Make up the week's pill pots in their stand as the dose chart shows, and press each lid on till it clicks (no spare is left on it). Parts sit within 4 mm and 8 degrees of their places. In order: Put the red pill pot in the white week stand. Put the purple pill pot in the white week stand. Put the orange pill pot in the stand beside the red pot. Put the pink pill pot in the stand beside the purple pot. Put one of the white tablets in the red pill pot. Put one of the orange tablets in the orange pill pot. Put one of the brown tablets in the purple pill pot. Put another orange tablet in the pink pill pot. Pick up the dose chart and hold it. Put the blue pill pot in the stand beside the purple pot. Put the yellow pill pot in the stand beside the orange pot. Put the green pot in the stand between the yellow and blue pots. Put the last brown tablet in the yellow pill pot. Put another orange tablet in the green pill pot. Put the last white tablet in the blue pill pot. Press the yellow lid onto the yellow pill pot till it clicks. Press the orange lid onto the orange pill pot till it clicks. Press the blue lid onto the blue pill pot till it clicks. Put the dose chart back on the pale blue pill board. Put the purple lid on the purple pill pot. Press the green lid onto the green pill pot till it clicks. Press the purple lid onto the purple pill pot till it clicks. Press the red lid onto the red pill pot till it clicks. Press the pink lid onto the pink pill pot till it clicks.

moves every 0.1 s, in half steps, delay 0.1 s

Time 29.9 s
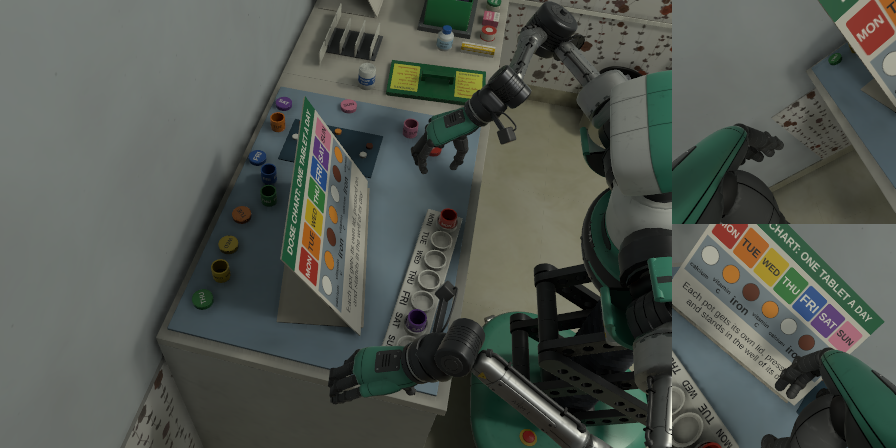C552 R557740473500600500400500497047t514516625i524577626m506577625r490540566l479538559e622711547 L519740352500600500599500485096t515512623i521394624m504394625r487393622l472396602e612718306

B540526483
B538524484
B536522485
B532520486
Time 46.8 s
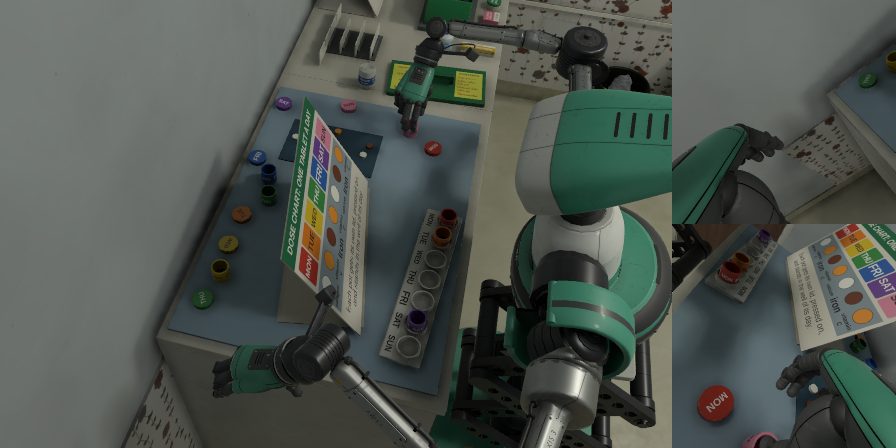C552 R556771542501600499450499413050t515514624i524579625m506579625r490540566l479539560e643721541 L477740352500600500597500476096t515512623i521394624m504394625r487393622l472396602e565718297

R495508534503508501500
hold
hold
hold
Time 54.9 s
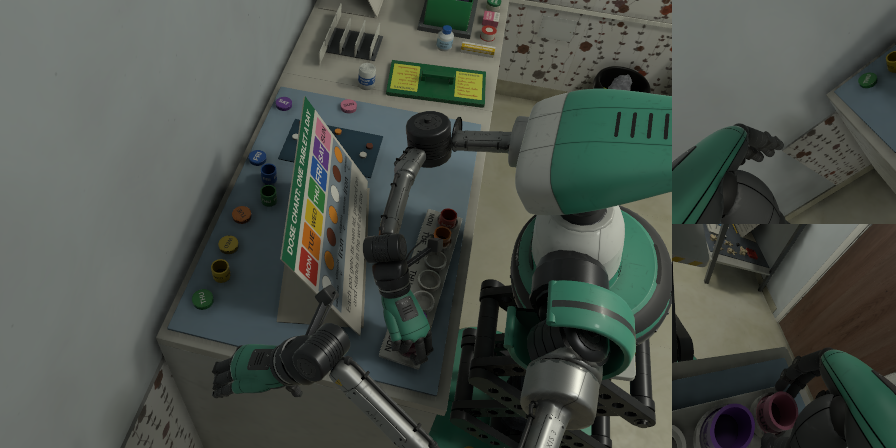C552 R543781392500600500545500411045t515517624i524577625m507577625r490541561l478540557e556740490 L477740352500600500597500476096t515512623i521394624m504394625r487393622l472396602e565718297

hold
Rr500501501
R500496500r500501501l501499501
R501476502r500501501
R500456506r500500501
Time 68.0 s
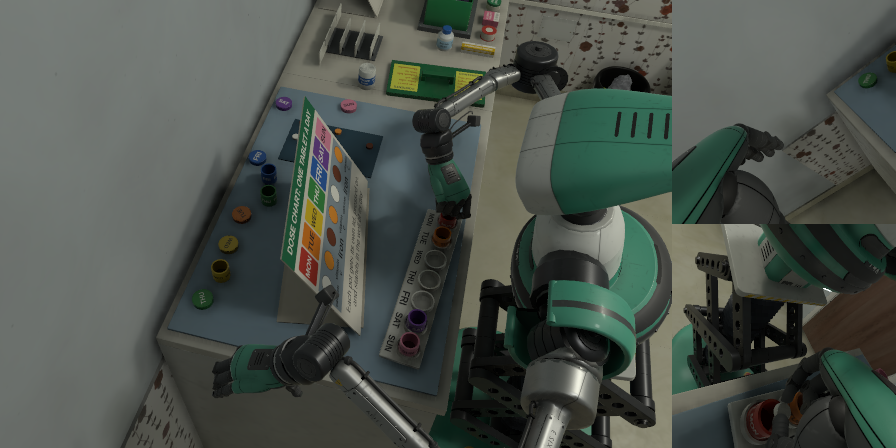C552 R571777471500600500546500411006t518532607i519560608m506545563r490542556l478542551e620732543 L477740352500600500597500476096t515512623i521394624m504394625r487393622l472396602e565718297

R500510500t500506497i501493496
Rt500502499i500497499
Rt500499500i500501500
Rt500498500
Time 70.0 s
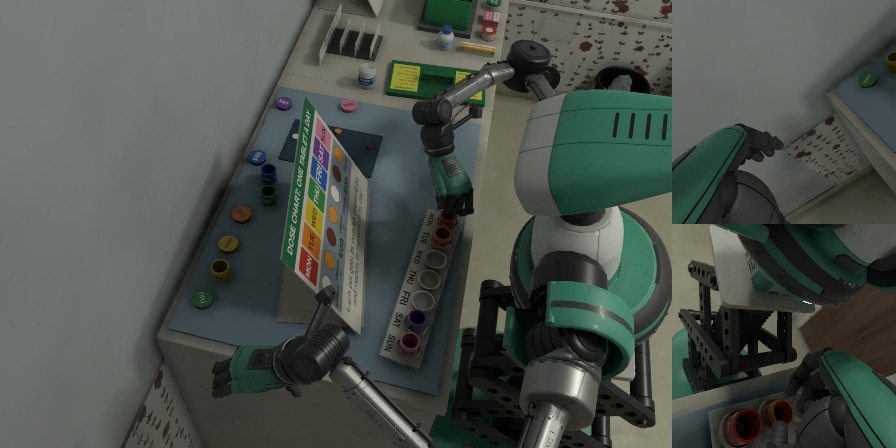C552 R570767467500600500546500411016t517525606i517568607m506544574r490540566l478539560e615731542 L477740352500600500597500476096t515512623i521394624m504394625r487393622l472396602e565718297

R499500498t513507503i499509505m500500505r500500502
Rt536524501i499531510m498510532r500500517l501499506
Rt546543489i503555501m497553551r496527548l497508530
Rt534555475i506556488m498597528r493579545l487544543
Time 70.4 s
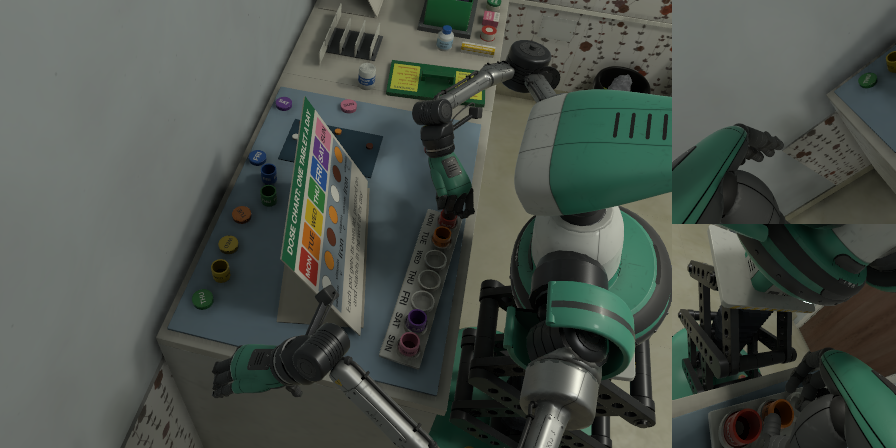C552 R570767467500600500546500411015t534533610i516581615m506544586r490539571l479538561e615731542 L477740352500600500597500476096t515512623i521394624m504394625r487393622l472396602e565718297

Rt505555467i508537483m500595492r493597513l477575522
Rt489538475i507515490r497573482l485569496
Rt493518485i505507494m501511492r500522488l495531489
Rt495504499i503500501m501492507r500503498l501509493
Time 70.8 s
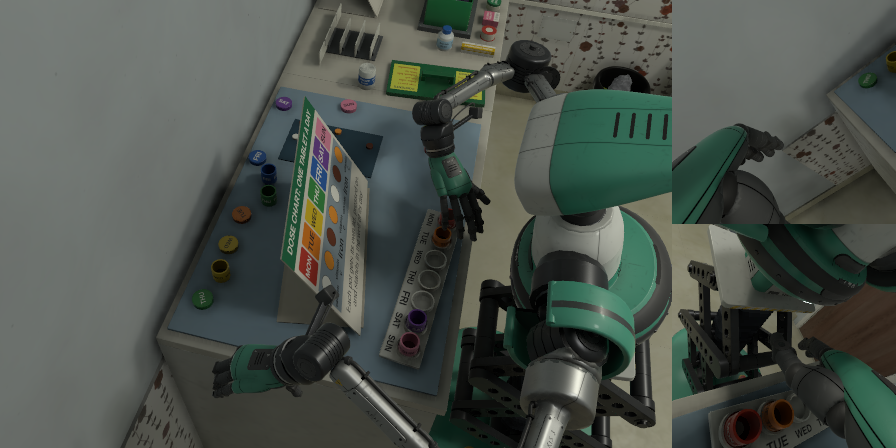C552 R570767467500600500546500411033t567592581i523637603m504644611r483626613l460597602e615731542 L477740352500600500597500476096t515512623i521394624m504394625r487393622l472396602e565718297

Rt495492511i502492508m500448521r502472516l501494504
Rt488485518i502480516m501405497r505422507l507458512
Rt479480516i502476516m501409454r507405466l516426489
Rt480485509i501484509m500449442r505436440l516435459
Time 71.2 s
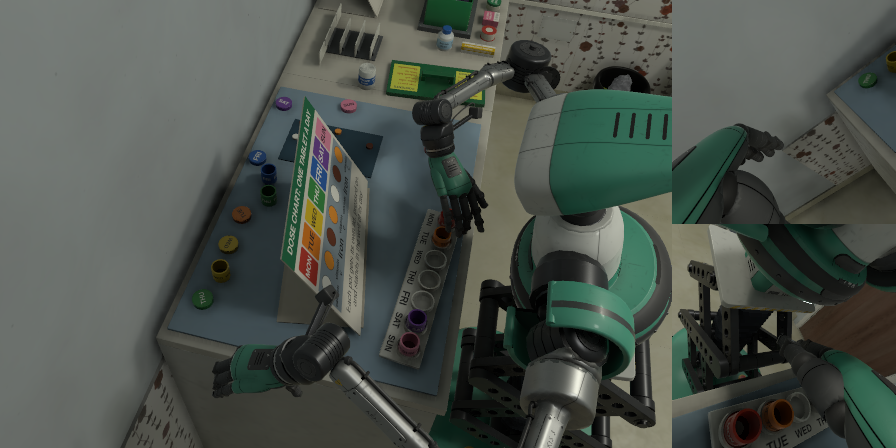C552 R570767467500600500546500411011t556598582i528635606m504613625r484619616l460610596e615731542 L477740352500600500597500476096t515512623i521394624m504394625r487393622l472396602e565718297

Rt486493503i500490505m500488464r502481451l515471453
Rt494498499i500494503l505497474
Rt499497500m500500494r500502496l501500494
R499500504t500497501m500501495r500500498l500500498
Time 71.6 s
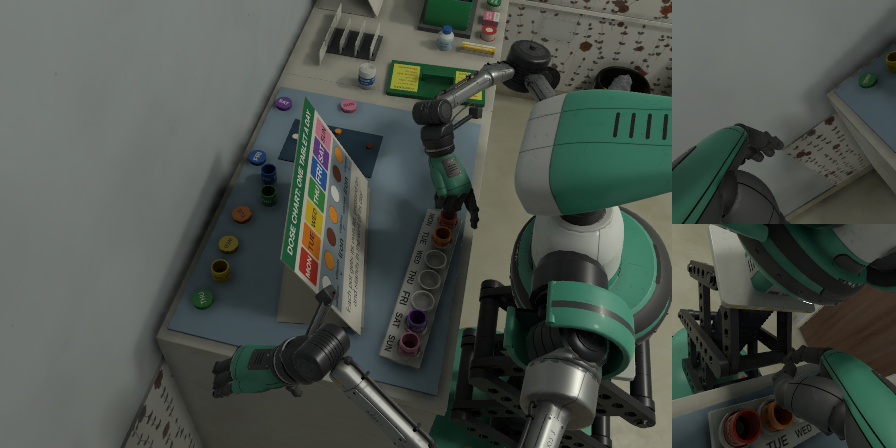C552 R570767467500600500546500411000t533581594i529612620m505539569r490537561l479537557e615731542 L477740352500600500597500476096t515512623i521394624m504394625r487393622l472396602e565718297

R489506523503500501500l500500498
R476514545505500502500t500499501r500500499
R465522562508500504500t499499500
R463526569508500505500
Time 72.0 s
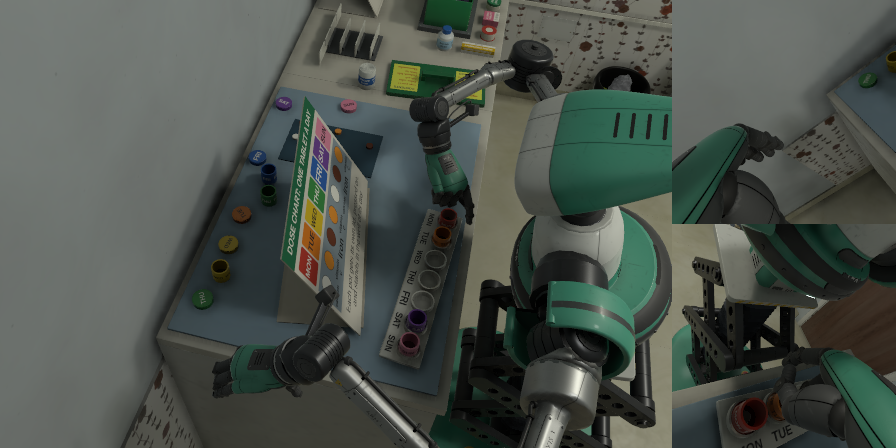C552 R567768472499600502546502411000t533578594i529610621m505540564r490537559l478537555e616731543 L477740352500600500597500476096t515512623i521394624m504394625r487393622l472396602e565718297

R471536555
R483544534
R493546515
R498538505
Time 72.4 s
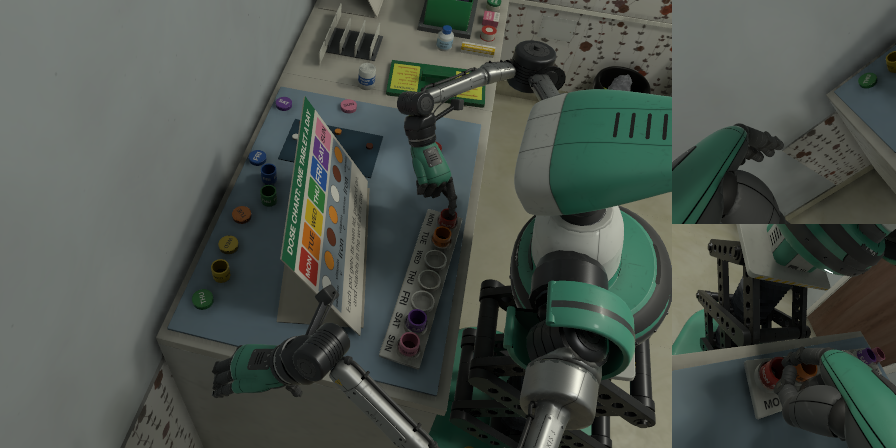C552 R561774483497600505546506411000t532578594i529610621m505540564r490538559l478537555e618732543 L477740352500600500597500476096t515512623i521394624m504394625r487393622l472396602e565718297

R500526500
R499516498
R500508500
R500504500
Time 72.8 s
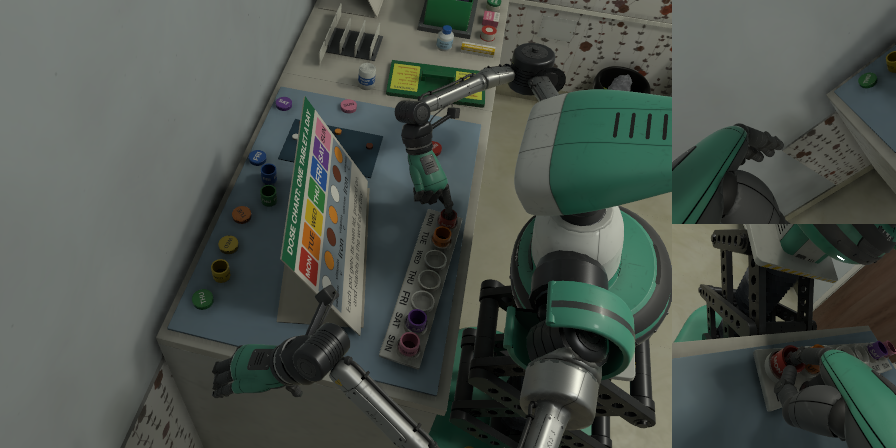C552 R561782484497600505546506411000t532578594i529610621m505540564r490538559l478537555e619733543 L477740352500600500597500476096t515512623i521394624m504394625r487393622l472396602e565718297

R499500498
R499500496
R499500496i499499500
R499500496
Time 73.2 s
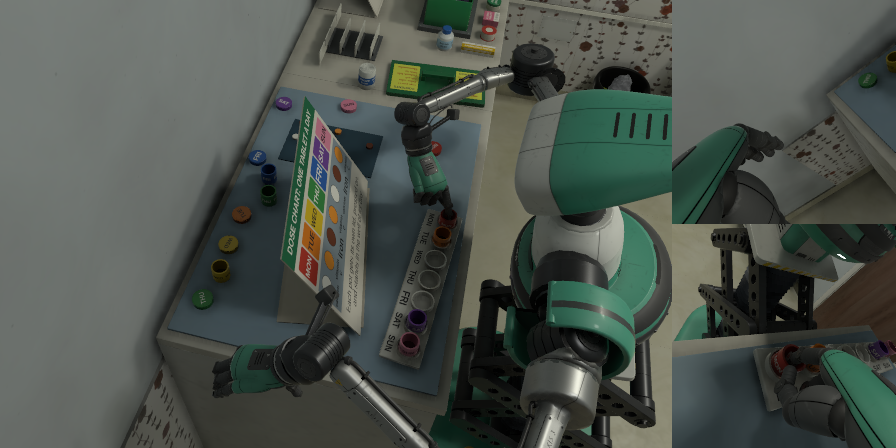C552 R560782484497600505546506411000t532578594i529610621m505540564r490538559l478537555e618734542 L477740352500600500597500476096t515512623i521394624m504394625r487393622l472396602e565718297

hold
R499498498
R500490500
R500480500
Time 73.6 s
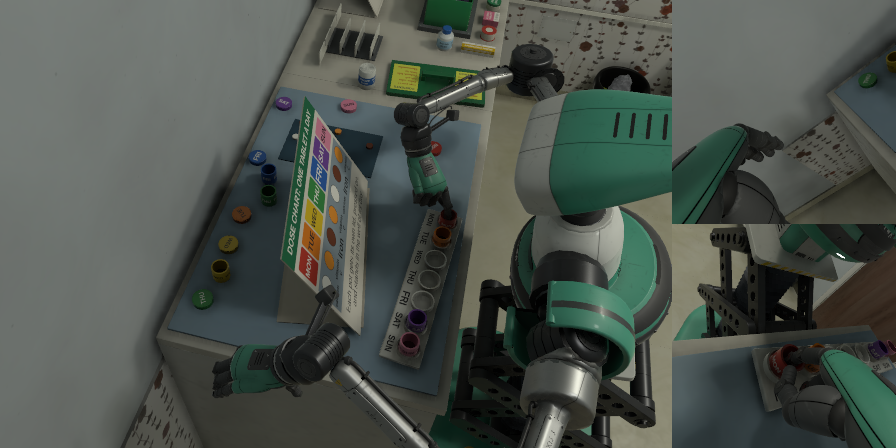C552 R560782483497600505546506411000t532578594i529610621m505540564r490538559l478537555e618734542 L477740352500600500597500476096t515512623i521394624m504394625r487393622l472396602e565718297

R500460500
R505444496
R516442475499500498500
R528452454497500497500
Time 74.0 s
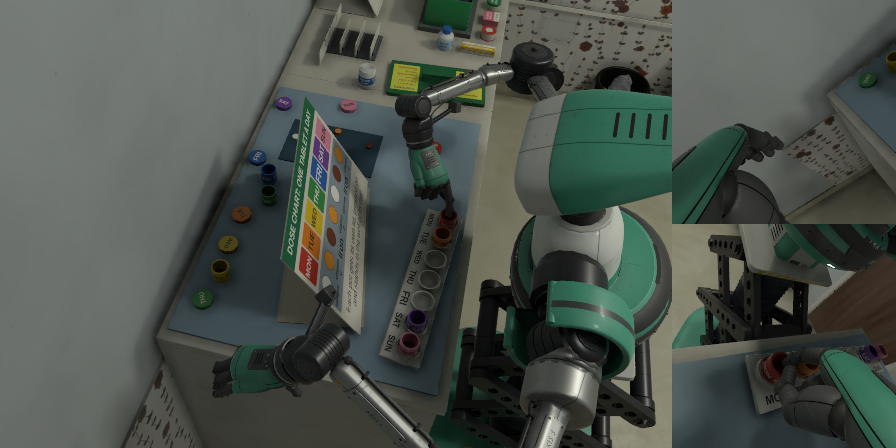C552 R560775483497600506546506411000t532578594i528609621m505540564r490538559l478537555e618732543 L477740352500600500597500476096t515512623i521394624m504394625r487393622l472396602e565718297

R533468443494500496500e492492501
R533482445492500496500
R528490454492500496500
R521492465
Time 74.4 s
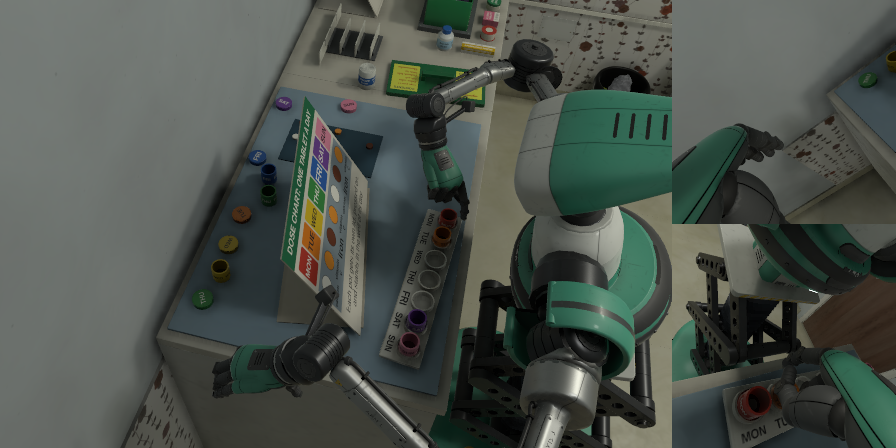C552 R567767472499600502546503411000t532578594i528609621m505540564r490538559l478537555e616731543 L477740352500600500597500476096t515512623i521394624m504394625r487393622l472396602e565718297

R512496481
R504498494497500499500
hold
R500500500
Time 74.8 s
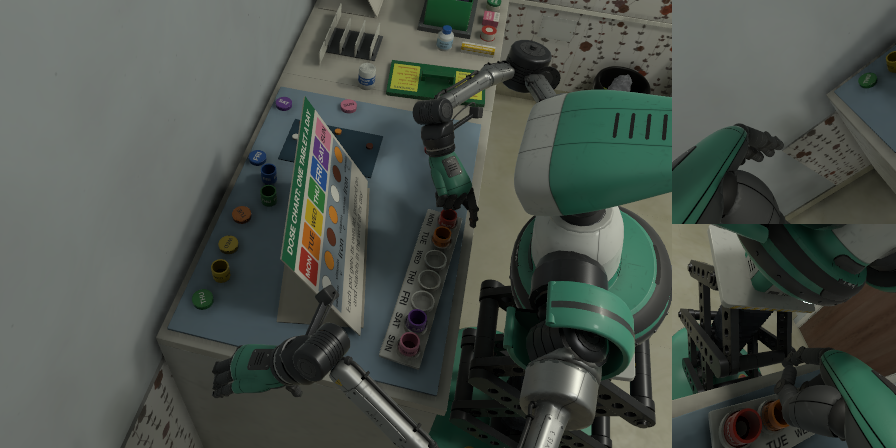C552 R570766467500600500546500411000t532578594i528609621m505540564r490538559l478537555e615731542 L477740352500600500597500476096t515512623i521394624m504394625r487393622l472396602e565718297

hold
Rt500494508i498500501m500500501
Rt498473524i494499502m501501503r500500501
Rt490436531i491497502m501501505r500501503l500501501
Rt486427521i492496502m501502508l501500501
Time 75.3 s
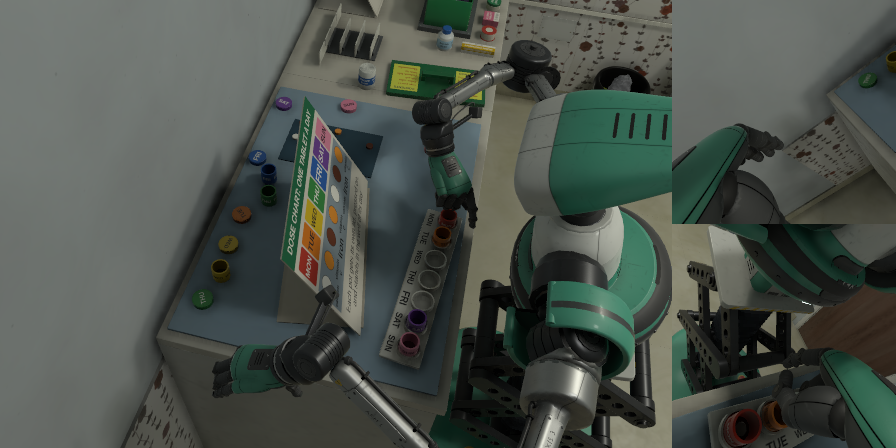C552 R570766467500600499546499411000t532569605i526610622m505540565r490538559l478537555e615731542 L477740352500600500597500476096t515512623i521394624m504394625r487393622l472396602e565718297

Rt486441505i493497501m500502507r500502505l500501504
Rt491467496m500502505l500501503
Rr500501503l500501502
Rr500501502l501501502
